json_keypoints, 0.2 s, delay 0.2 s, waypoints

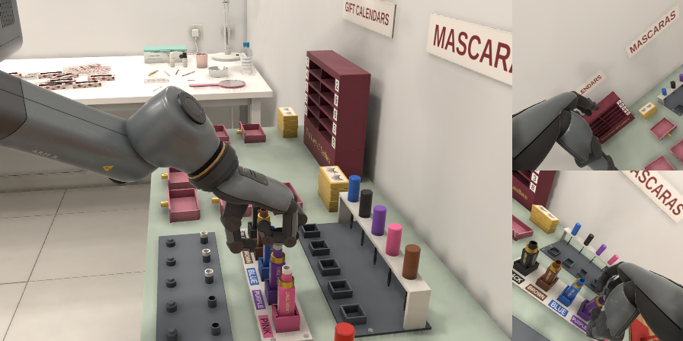R 530 -325 76, 6 0 -100, 100 4 6, 14, tips 17 25 108, 26 68 109, 6 43 75, -13 40 67. L 543 113 392, 0 0 -100, -100 0 0, 96, tips 17 13 122, 29 -106 123, 6 -107 125, -18 -107 121. Base. Camera 442 -925 448, 11 91 -39, 99 -12 0
{"right": {"points": [522.2, -325.0, 195.4, 512.7, -325.9, 74.6, 547.1, -324.6, 76.8], "thumb": [17.0, 24.7, 107.5], "index": [25.9, 67.9, 109.1], "middle": [5.6, 43.5, 74.7], "ring": [-13.1, 40.2, 66.6]}, "left": {"points": [543.3, 113.4, 512.1, 485.2, 113.3, 392.1, 601.2, 113.3, 392.0], "thumb": [16.9, 12.7, 122.0], "index": [29.1, -106.0, 123.5], "middle": [5.6, -106.9, 124.6], "ring": [-18.0, -107.0, 121.0]}, "base": [0.0, 0.0, 0.000]}

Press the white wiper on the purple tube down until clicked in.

{"right": {"points": [516.6, -324.6, 175.4, 507.5, -325.3, 54.5, 542.4, -324.0, 56.9], "thumb": [16.9, 24.3, 107.2], "index": [25.9, 68.6, 109.1], "middle": [5.6, 43.5, 74.8], "ring": [-13.1, 40.2, 66.7]}, "left": {"points": [543.5, 113.4, 511.0, 485.6, 113.4, 391.0, 601.6, 113.4, 391.1]}, "base": [-0.2, 0.0, 0.000]}
